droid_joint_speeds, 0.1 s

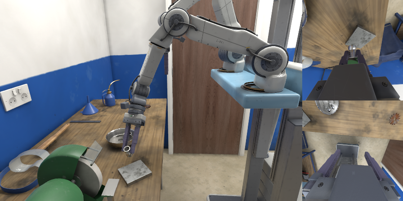R joints -16 12 114 0 54 16, 628 -89 1220, 0 0 -100, 0 -100 0, 80. L joints -6 59 96 -67 40 -43, 770 277 984, 16 58 -80, -95 31 4, 26. Torso joints 893. Camera 602 857 1379, 11 -94 -32, -99 -10 -5

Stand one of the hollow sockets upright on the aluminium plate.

[0.00, 0.00, 0.00, 0.00, 0.00, 0.00, 0.00, -0.17, 0.32, -0.11, -0.47, 0.61, 0.71, 1.00, 0.000]
